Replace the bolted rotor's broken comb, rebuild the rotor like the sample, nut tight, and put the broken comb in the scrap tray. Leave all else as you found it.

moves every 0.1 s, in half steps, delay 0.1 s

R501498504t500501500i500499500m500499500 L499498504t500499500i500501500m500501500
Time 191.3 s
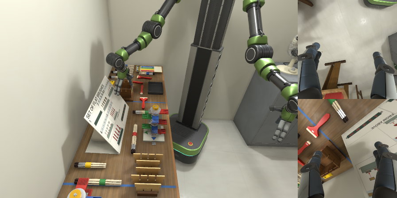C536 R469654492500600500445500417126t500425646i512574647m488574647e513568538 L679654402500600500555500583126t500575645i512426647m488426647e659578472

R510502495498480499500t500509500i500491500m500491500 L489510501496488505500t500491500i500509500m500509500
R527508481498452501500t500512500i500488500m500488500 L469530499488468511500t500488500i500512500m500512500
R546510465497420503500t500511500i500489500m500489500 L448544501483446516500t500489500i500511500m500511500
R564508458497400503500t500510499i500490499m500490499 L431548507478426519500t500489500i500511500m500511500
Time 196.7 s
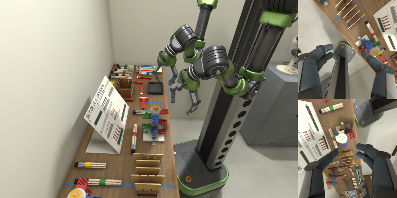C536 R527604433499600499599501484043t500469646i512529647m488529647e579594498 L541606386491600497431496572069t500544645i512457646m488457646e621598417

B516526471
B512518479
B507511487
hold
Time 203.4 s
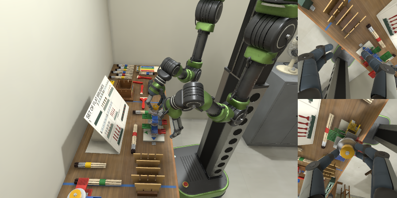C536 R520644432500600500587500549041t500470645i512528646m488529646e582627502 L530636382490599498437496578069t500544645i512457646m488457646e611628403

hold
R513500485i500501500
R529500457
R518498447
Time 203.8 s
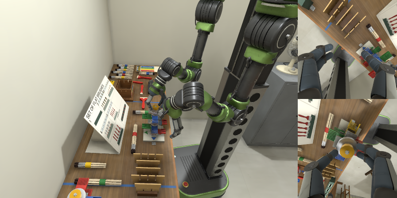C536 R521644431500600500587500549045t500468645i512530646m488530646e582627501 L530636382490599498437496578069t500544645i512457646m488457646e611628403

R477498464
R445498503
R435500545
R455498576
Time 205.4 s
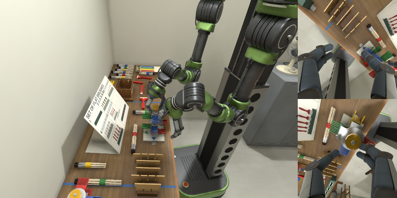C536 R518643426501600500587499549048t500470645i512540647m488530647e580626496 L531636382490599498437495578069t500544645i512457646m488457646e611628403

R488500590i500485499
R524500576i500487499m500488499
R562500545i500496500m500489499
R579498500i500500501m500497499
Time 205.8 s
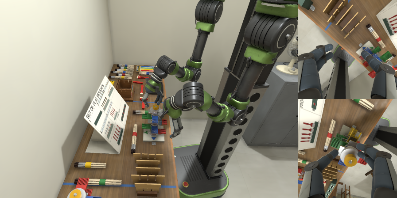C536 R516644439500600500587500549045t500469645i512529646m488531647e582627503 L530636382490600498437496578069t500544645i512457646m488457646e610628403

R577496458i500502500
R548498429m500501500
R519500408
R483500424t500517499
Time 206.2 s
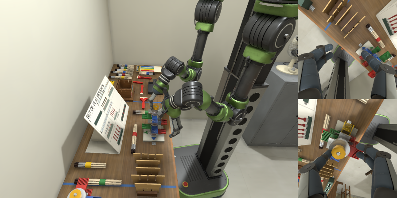C536 R525643433500600500588500548057t500456646i512530647m488530646e586628505 L529636383490600497437496578069t500544645i512457646m488457646e610628403

R444496456t500512499
R424498503t500503500
R426498547t500499500
R452500578
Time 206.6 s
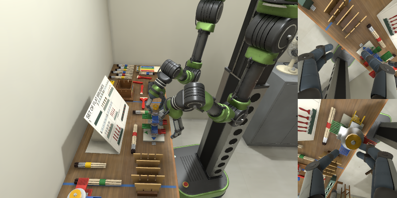C536 R518643426501600500587499549047t500471645i512540647m488530646e580626496 L531636382490599498437495578069t500544645i512457646m488457646e611628403

R488500590t500498500i500485499
R523500578i500486499m500488499
R562500545i500496500m500489499
R579498500i500501500m500497500
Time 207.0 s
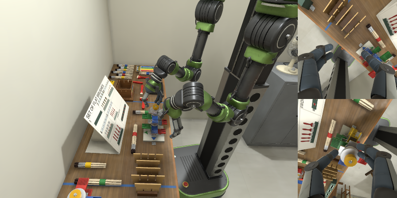C536 R516643439500600500587500549044t500469645i512529646m488531647e582627503 L530636382490600498437496578069t500544645i512457646m488457646e610628403

R578498456i500502500
R548498429i500502500m500501500
R519500408t500509499m500501500
R500500423t500517499
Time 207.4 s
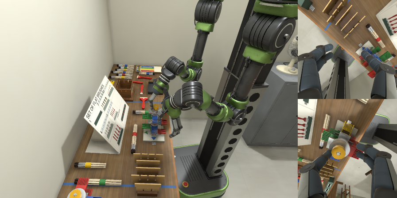C536 R525643433500600500588500548057t500456646i512530646m488530647e586628505 L529636383490600497437496578069t500544645i512457646m488457646e610628403

R491496453t500512499
Rt500503500
R496498499t500499500
hold
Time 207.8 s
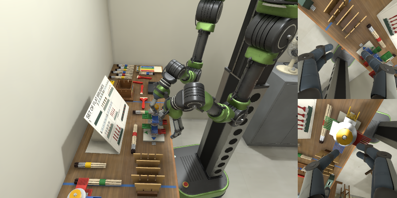C536 R525643424500600500587500549042t500471645i512530646m488530647e582627498 L530636382490599498437496578069t500544645i512457646m488457646e611628403

Rt500498500
hold
hold
hold
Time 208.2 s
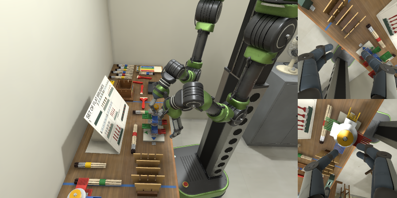C536 R525643425500600500587500549045t500469645i512530646m488530647e582627498 L530636382490599498437496578069t500544645i512457646m488457646e611628403

R502500501
R500500500
hold
hold
hold
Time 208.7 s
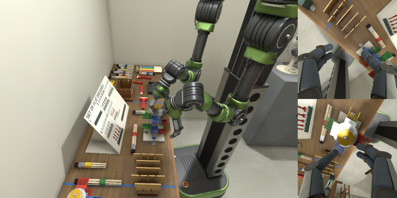C536 R524643424500600500587500549045t500469645i512530646m488530647e582627498 L530636382490599498437496578069t500544645i512457646m488457646e611628403

R472498504
R440498512
R427496535
R440498564
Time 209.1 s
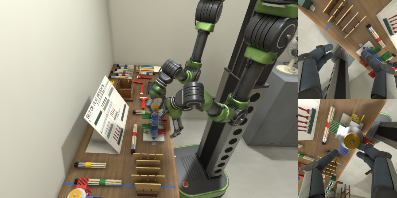C536 R519643425501600500587499549048t500469645i512536647m488530647e580626496 L530636382490599498437496578069t500544645i512457646m488457646e611628403

R471498585i500488499
R503500590i500482498
R544498563i500491499m500486498
R574500526i500498500m500493499
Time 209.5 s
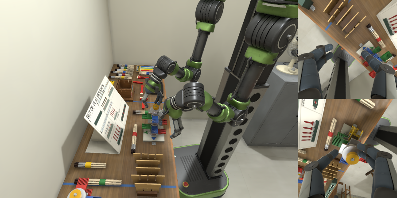C536 R515643437500600500587500549046t500469645i512530646m488533647e581627501 L530636382490599498437496578069t500544645i512457646m488457646e611628403

R582498476i500502501m500498500
R568498441
R533498416m500501500
R501500411t500515499m500501500
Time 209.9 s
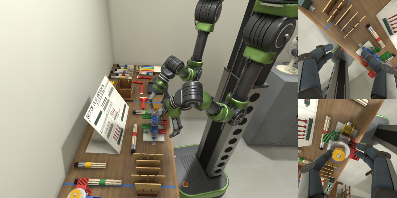C536 R526643432500600500588500548056t500457646i512530647m488530646e585628504 L529636383490600497437496578069t500544645i512457646m488457646e610628403

R461498441t500516499
R430498477t500505500
R423498527t500501500
R435498564t500498500
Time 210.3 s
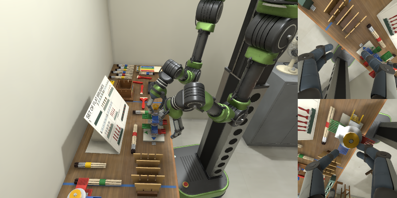C536 R519643425501600500587499549045t500471645i512534647m488530646e580626496 L531636382490599498437495578069t500544645i512457646m488457646e611628403

R468500587t500498500i500489499
R503500588i500483498
R545498561i500492499m500486499
R574498526i500499500
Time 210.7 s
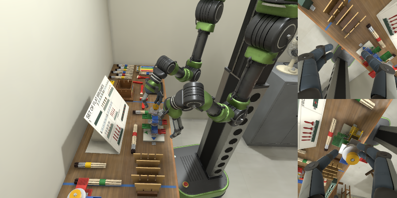C536 R515643437500600500587500549046t500469645i512530646m488534647e581627501 L530636382490599498437496578069t500544645i512457646m488457646e611628403

R581498478m500498500
R568498441
R533498416
R501500411t500515499m500501500
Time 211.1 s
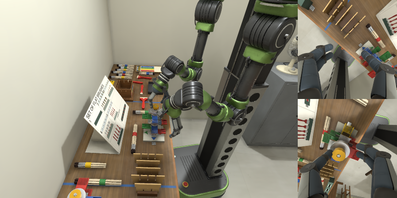C536 R525643435499600499588501548059t500454646i512530647m488530646e586628506 L529636383490600497437496578069t500544645i512457646m488457646e610628403

R461498441t500516498
R430498477t500505499
R423498527t500500501
R435498564t500498501
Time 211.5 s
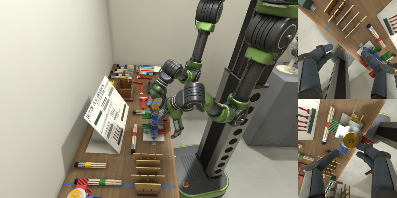C536 R519643425501600500587499549045t500471645i512534647m488530646e580626496 L531636382490599498437495578069t500544645i512457646m488457646e611628403

R468500587
R503500588i500483498
R545500561t500499500i500492499m500486499
R574500526i500498500
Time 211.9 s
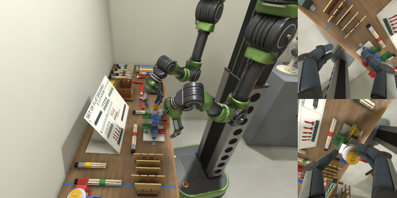C536 R515643437500600500587500549046t500469646i512530646m488533647e581627501 L530636382490599498437496578069t500544645i512457646m488457646e611628403

R580498478m500498500
R568496441i500502500
R533498416m500501500
R503500413t500515498i500501500m500501500
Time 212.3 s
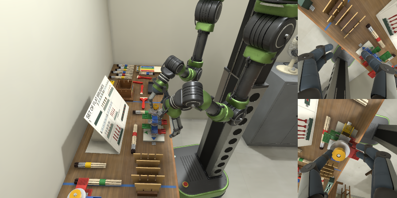C536 R525643434499600500588501548058t500454647i512530647m488529647e586628505 L529636383490600497437496578069t500544645i512457646m488457646e610628403

R461498443t500516498
R430498477t500506499
R423498527t500500501
R436498562t500498501
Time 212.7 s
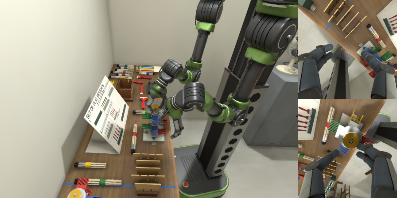C536 R519643425501600500587499549044t500471645i512534647m488530647e580626496 L531636382490599498437496578069t500544645i512457646m488457646e611628403

R468500587t500498500i500489499
R503500588i500484499
R545500561m500487499
R574498526i500498500m500493499
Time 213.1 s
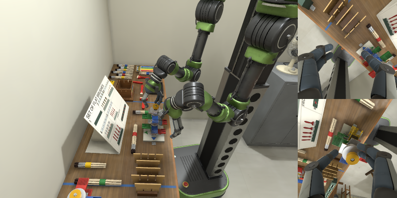C536 R515643437500600500587500549046t500469645i512530647m488533647e581627501 L530636382490599498437496578069t500544645i512457646m488457646e611628403

R580498478i500501500m500498500
R566498440
R533498416t500503500m500501500
R507500412t500515499
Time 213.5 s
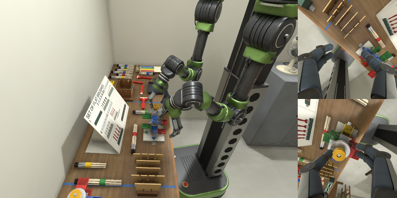C536 R525642434499600499588501548058t500455646i512530647m488530647e586628505 L529636383490600497437496578069t500544645i512457646m488457646e610628403

R493498440t500515499
Rt500505499
Rt500499500
hold
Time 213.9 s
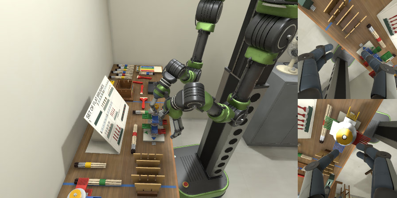C536 R525642424500600500587500549043t500471645i512530647m488530647e582627497 L530636382490599498437496578069t500544645i512457646m488457646e611628403

hold
hold
hold
R470498502
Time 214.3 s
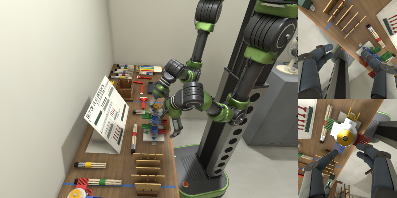C536 R524642424500600500587500549045t500468645i512530647m488530647e581627497 L530636382490599498437496578069t500544645i512457646m488457646e611628403

R441498510
R427498537
R440500564
R471500585i500488499
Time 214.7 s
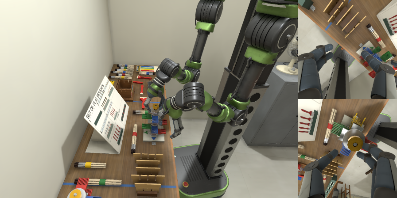C536 R517642427501600500587499549052t500468645i512544648m488531647e579626496 L530636382490599498437496578069t500544645i512457646m488457646e611628403

R503500588i500483498
R542498562i500491499m500486499
R574498526i500499500m500493499
R580498478m500498500
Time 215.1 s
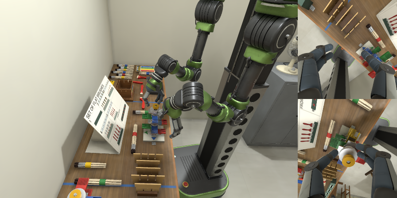C536 R519642439500600500587500549044t500468645i512528646m488530646e585628505 L529636382490600498437496578069t500544645i512457646m488457646e610628403

R568498441
R533500416t500503500m500501500
R503502411t500515499i500501500
R461500443t500516499
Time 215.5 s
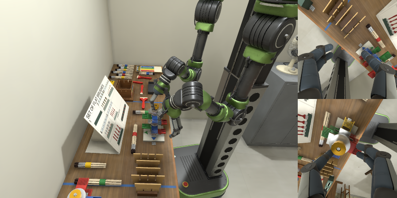C536 R526642428500600500587500549048t500465646i512530646m488530646e583627501 L530636382490599498437496578069t500544645i512457646m488457646e611628403

R429498479t500505499
R423498527t500499500
R436498562
R469498585i500489499
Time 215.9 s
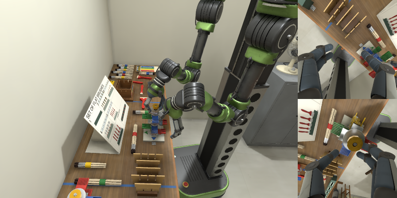C536 R517642427501600500587499549051t500470645i512544647m488530646e579626496 L530636382490599498437496578069t500544645i512457646m488457646e611628403

R500500584i500484499
R524500540i500492499m500486499
R535500496t500504500i500496500m500501500
R533498466t500505500i500495500m500506500
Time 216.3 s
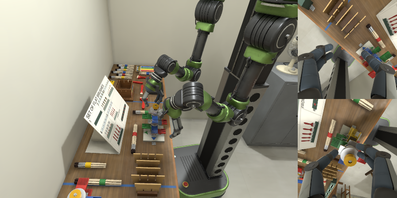C536 R516642438500600500587500549044t500468645i512528646m488531646e582627503 L530636382490600498437496578069t500544645i512457646m488457646e610628403

R525498464t500505500
R516498475t500505500i500495500
Rt500505500i500496500
Rt500507498i500495499m500493499
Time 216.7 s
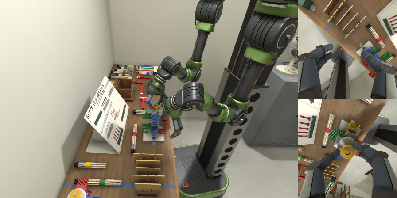C536 R520642432500600500587500549039t500474645i512524646m488537646e582627501 L530636382490599498437496578069t500544645i512457646m488457646e611628403

Rt500517494i500488496m500483497
Rt500524489i500481493m500477495
Rt500524489i500480492m500481495
R506492502t500524489i500477491m500487497
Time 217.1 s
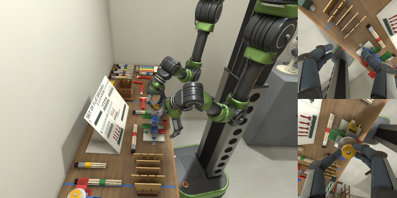C536 R519642432500600500587500549027t500480644i512522646m488524644e582627501 L530636382490599498437496578069t500544645i512457646m488457646e611628403

R505482504t500522490m500489497
R505464504t500521491i500478492
R505444504i500479492m500490497
R502438509500512500500t500520491
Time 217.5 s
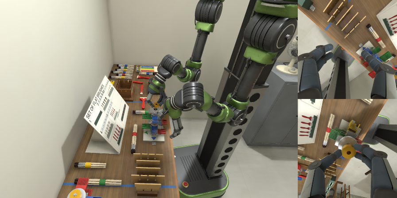C536 R520639432500600500587500549026t500480643i512522646m488524644e581627500 L530636382490599498437496578069t500544645i512457646m488457646e611628403

R494448519500532500500t500517493i500481493m500492498
R484478539500554500500t500513496i500484495m500495499
R473514563500574500500t500515494i500482493m500493498
R464550585502588501500t500518493i500480492m500490497
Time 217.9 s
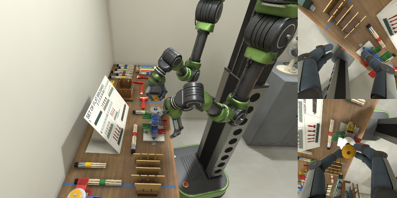C536 R518632436500600500595500531027t500480643i512523646m488524645e579626496 L530636382490599498437496578069t500544645i512457646m488457646e611628403

R459572605502596501500t500519492i500479492
R455586616502600501500t500522492i500477492m500487497
R453592626502602501500
R451596631502602501500t500521492
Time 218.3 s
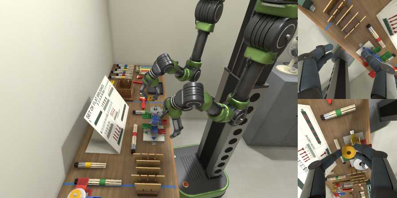C536 R511644453501600500597499475026t500480644i512523646m488524645e581627502 L530636382490599498437496578069t500544645i512457646m488457646e611628403

R448598633501604502500t500519492m500488496
R450600635502604501500t500517493i500478492m500489496
R450600635502602501500t500516494i500479493m500490497
R450598633502600501500t500515495i500480493m500492498
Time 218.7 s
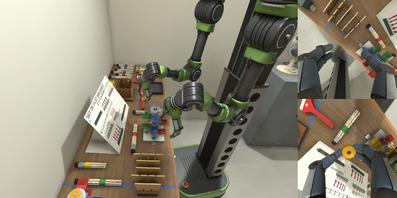C536 R502661475501600500565499424026t500480644i512523646m488524645e583628507 L530636382490599498437496578069t500544645i512457646m488457646e611628403

R451596630502598501500t500514495i500481493
R456594621502592501500i500481494
R462590608502582501500t500514495i500482494m500493498
R470582581501562502500
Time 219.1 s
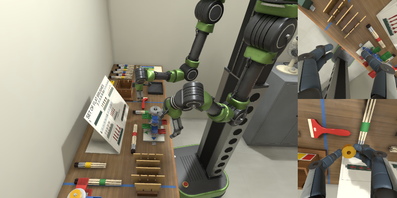C536 R493678497501600500514500401027t500480644i512523646m488524645e578627508 L530636382490599498437496578069t500544645i512457646m488457646e611628403

R484570547501536502500
R494558519
R501546504
R502536501500500500500
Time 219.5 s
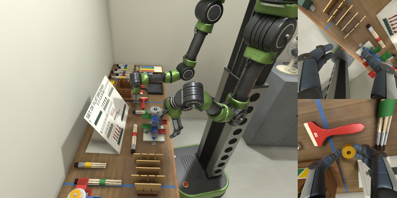C536 R490690505500600500492500400027t500480644i512523646m488524645e572626508 L530636382490599498437496578069t500544645i512457646m488457646e611628403

R502526501t500513496
R500518500t500507498i500491497m500496499
R502510501t500501500i500500501m500500501
R502504501t500499500i500502500m500502500
